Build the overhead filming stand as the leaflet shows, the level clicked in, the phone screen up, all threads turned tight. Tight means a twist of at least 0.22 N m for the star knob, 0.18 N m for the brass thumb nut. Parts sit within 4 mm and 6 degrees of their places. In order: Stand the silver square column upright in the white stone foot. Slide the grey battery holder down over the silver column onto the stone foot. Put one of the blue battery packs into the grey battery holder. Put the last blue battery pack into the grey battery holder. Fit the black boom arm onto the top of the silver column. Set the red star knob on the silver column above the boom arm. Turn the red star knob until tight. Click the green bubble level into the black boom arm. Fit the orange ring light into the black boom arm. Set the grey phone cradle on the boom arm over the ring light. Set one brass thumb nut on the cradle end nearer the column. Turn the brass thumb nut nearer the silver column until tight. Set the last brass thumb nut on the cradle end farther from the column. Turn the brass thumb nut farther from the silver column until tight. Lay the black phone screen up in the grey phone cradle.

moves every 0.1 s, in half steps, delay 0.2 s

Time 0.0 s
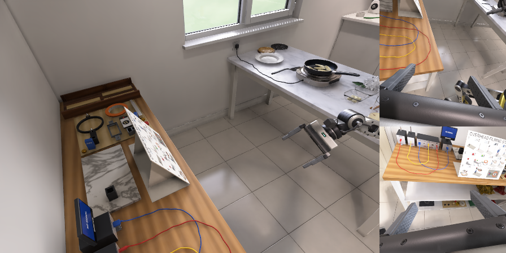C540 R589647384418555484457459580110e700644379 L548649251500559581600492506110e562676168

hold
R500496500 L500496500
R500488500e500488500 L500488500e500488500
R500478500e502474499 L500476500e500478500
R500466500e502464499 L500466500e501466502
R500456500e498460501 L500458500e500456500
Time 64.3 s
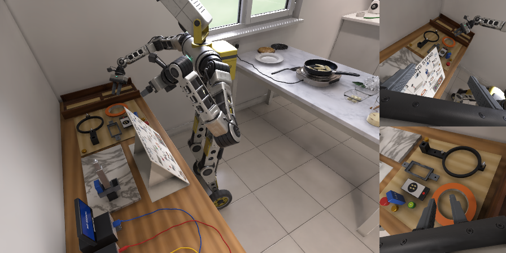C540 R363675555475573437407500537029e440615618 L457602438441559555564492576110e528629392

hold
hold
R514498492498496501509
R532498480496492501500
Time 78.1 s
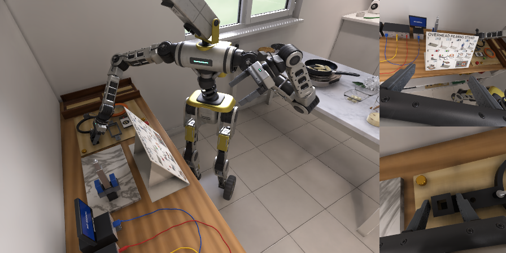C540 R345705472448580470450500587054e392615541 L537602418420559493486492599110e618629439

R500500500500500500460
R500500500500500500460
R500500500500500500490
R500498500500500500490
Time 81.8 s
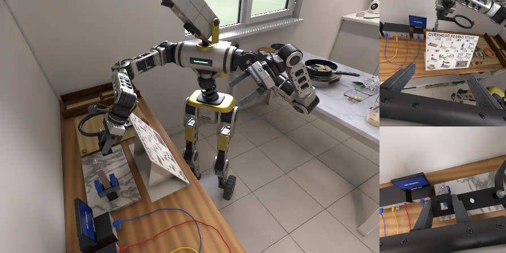C540 R411636385447580471453500588036e419599469 L537602418420559493486492599110e618629439

R457512478
R473516483
R488518493
R497520498
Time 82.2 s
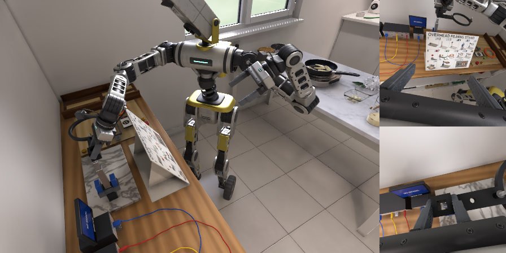C540 R402638380447580472453500588036e422599467 L537602418420559493486492599110e618629439

R499520502
R501524503
R502532501
R502542501
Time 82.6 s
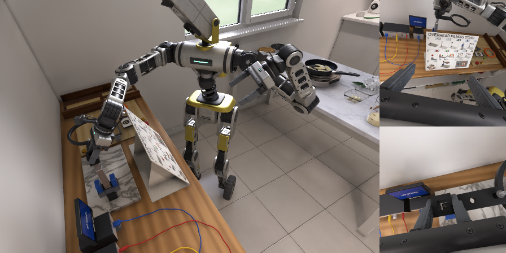C540 R400642379447580471453500588036e423601466 L537602418420559493486492599110e618629439

R500540500
R500532500
R502516501
hold
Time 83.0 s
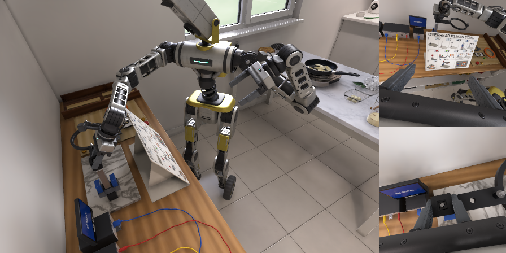C540 R400650379447580472453500588036e423605467 L537602418420559493486492599110e618629439

hold
hold
R500502500501500498510
R500498500
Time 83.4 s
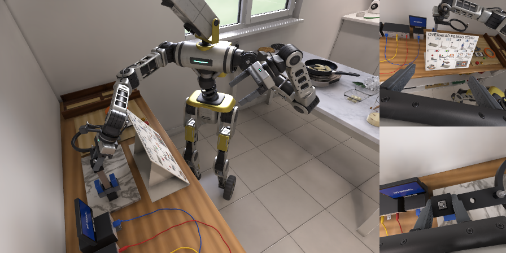C540 R400652379447580471453500588036e424606467 L537602418420559493486492599110e618629439

R502488501
R507474504
R512454507
R514440508
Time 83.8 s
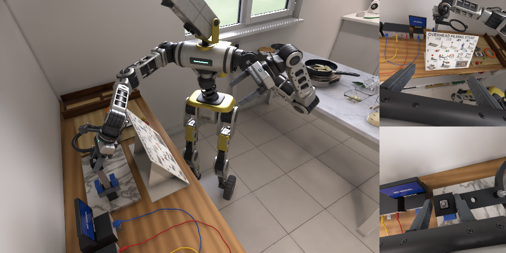C540 R400652379447580472453500588046e424606467 L537602418420559493486492599110e618629439

R514444508
R510458506
R505478503
hold
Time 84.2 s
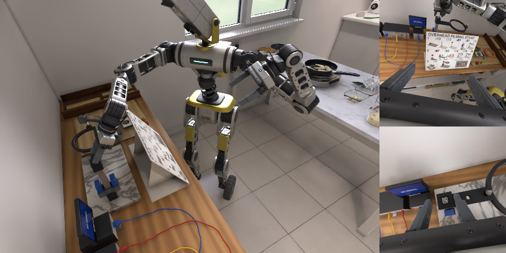C540 R403642380447580471453500588046e422601468 L537602418420559493486492599110e618629439

R500500500
hold
B500500499
B500500493
B500500481
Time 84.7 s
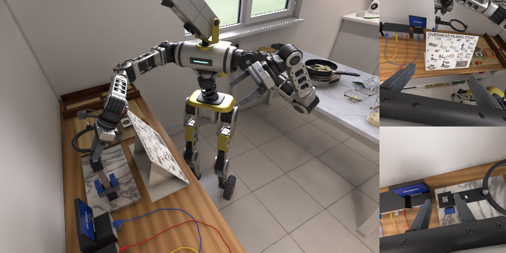C540 R404638381447580472453500588046e421599468 L537602418420559493486492599110e618629439

B500500467
R496500502 L497500501 B500500455
R496500503498502499500 B500500444
L497500501 B500500435
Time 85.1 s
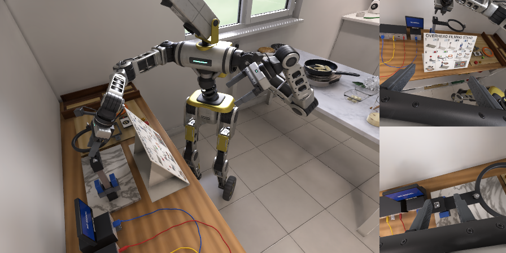C540 R397638387446580474457500590046e419599473 L532602417419559497491492599110e614629434

R499502502500500500500 B500500428
B500500425
B500500423
R500498500 B500500425
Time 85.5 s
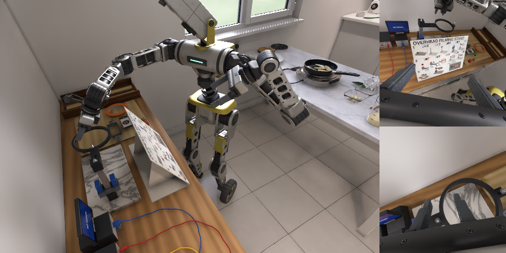C540 R375638413442580485476501597046e412599493 L513602417420559512509492599110e597629418

B500500428
B500500435
B500500444
R502500498 B500500455
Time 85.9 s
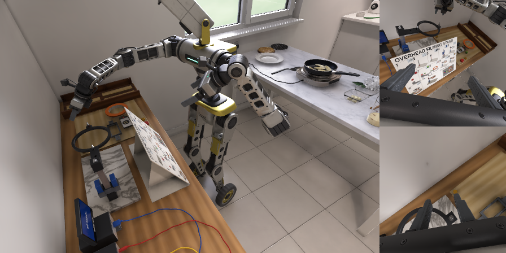C540 R355638448440580498497501600046e409599517 L491602421425559530531492595110e573629403

B500500466
R502500496 L502500498 B500500479
hold
R502500496 L502500498
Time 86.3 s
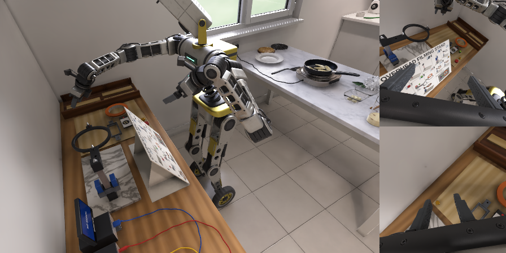C540 R347638470441580506511501599046e411599533 L478602426430559539543492590110e557629397

hold
hold
hold
R504512500500492496510
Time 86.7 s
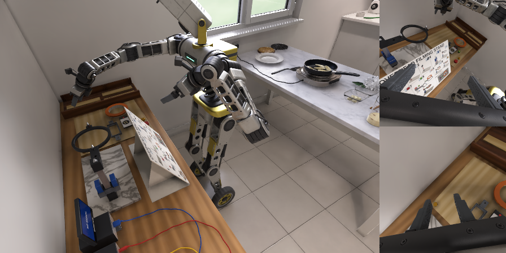C540 R347638473441580507513501599046e411599534 L476602426431559541545492589110e555629397

R510526499500486492500
R510534501499482490500
R512534501499480490500
R518540503499474488500
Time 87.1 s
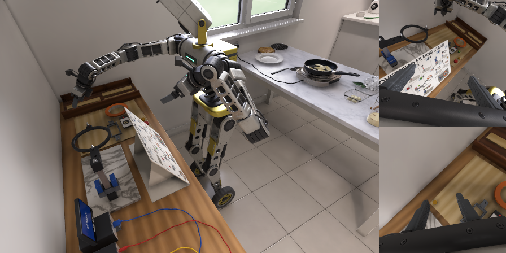C540 R347641473443582504508500600056e410600535 L476602426431559541545492589110e555629397

R524546507501468486500
R531548510503466486500
R533544510501464486500
R535542512503464486500
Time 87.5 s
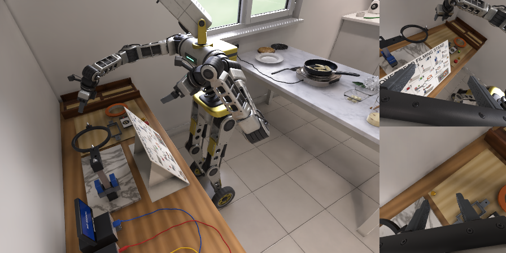C540 R350648474449586496492500600056e409605543 L476602426431559541545492589110e555629397

R537540516503464488500
R539538516505464488500
R539534518505464488500
R539532518505462490500
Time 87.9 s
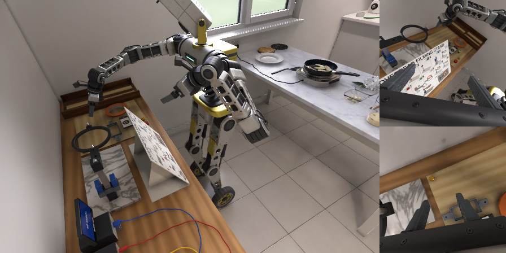C540 R358657476460591486467500594056e408609552 L476602426431559541545492589110e555629397

R539532522506462492500
R541532522507464492500
R544530523507464492500
R544528523507462492500
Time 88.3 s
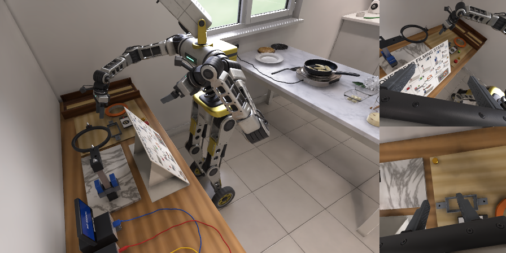C540 R367665480473594479439500580056e408612559 L476602426431559541545492589110e555629397

R544526525508462494500
R544524525508464494500
R546524525508464494500
R546524527508462496500
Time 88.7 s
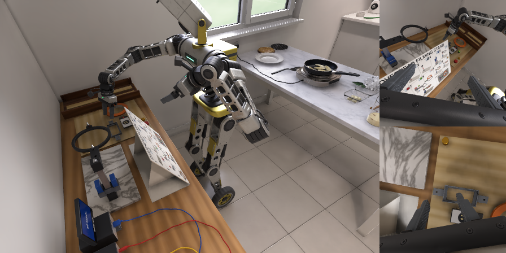C540 R376671485484596479420500560056e408614565 L476602426431559541545492589110e555629397

R546524527510462497500
R546522527510464497500
R546520527508464496500
R544520529508462498500
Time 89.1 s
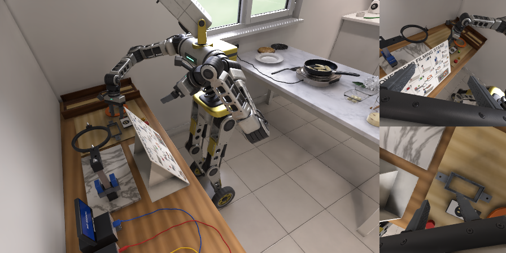C540 R386676491493598482407500536056e409616570 L476602426431559541545492589110e555629397

R544520529508462500500
R546520529508462500500
R546520529508462500500
R546522531510462499500
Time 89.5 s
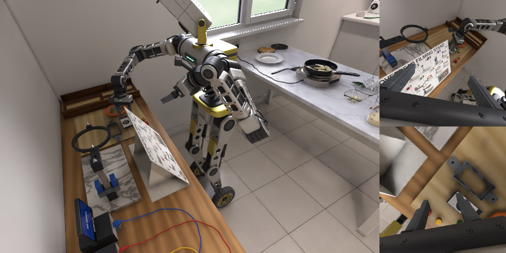C540 R396681497499599486400500509056e410616575 L476602426431559541545492589110e555629397

R544524531510464499500
R544524529508464502500
R544528529508462502500
R544534529506462502500
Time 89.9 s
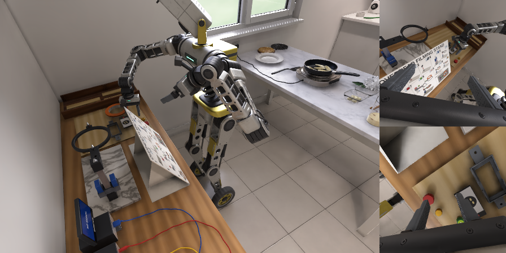C540 R405685503502600493402500481056e411617578 L476602426431559541545492589110e555629397

R542538528506466504500e504508508
R531538522504474504500e502504502
R519536513504484502500e502508498
R508522506
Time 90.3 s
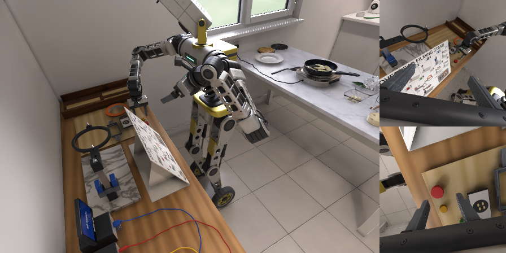C540 R415692510501600498411500455056e412619580 L476602426431559541545492589110e555629397

hold
R500500500
hold
R500502500
R500514498
R500528498
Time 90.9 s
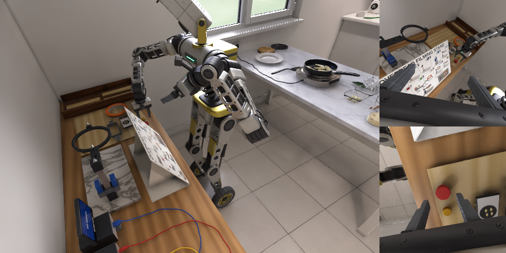C540 R417697512500600500414500449056e413620580 L476602426431559541545492589110e555629397

R500542498
R500548500
R500542500
R500530498
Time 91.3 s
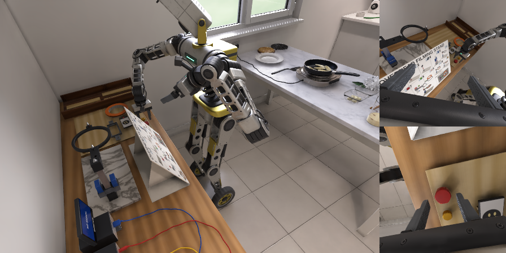C540 R417703511500600500414500449056e413623579 L476602426431559541545492589110e555629397

R500514500
hold
hold
R500500500500500500492
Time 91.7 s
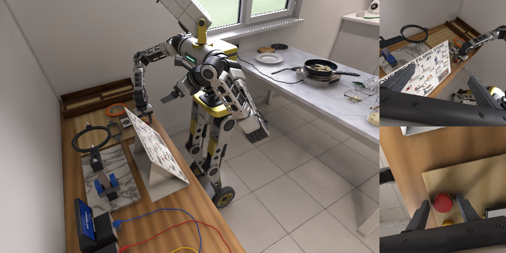C540 R417709511500600500414500449056e414626577 L476602426431559541545492589110e555629397

hold
R500500500500500500492
hold
R500500500500500500492
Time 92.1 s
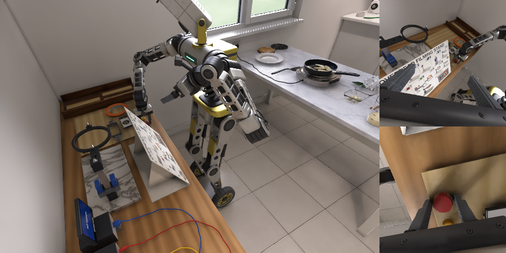C540 R417709511500600500414500449048e414626577 L476602426431559541545492589110e555629397

hold
R500498500
R500488500
R496474502500498500492
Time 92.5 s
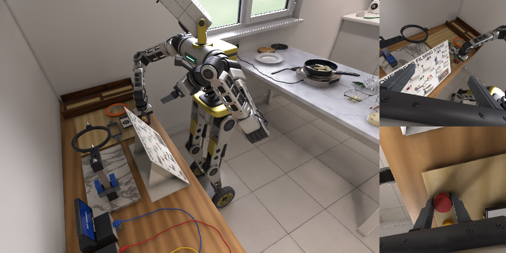C540 R417709511500600500414500449037e414626577 L476602426431559541545492589110e555629397

R477450515500494500500
R456432531500488500500
R439424544500484500500
R433426552500482500500
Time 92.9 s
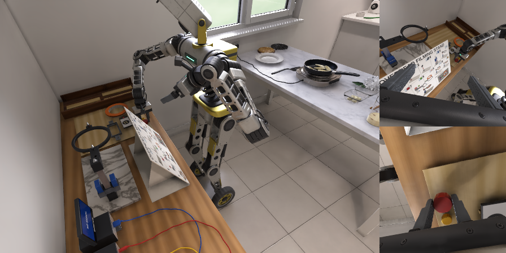C540 R417705512500600500415500448037e414623580 L476602426431559541545492589110e555629397

R427430555500482500500
R425434557500482500500
R425434557500482500500
R425434559500480500500
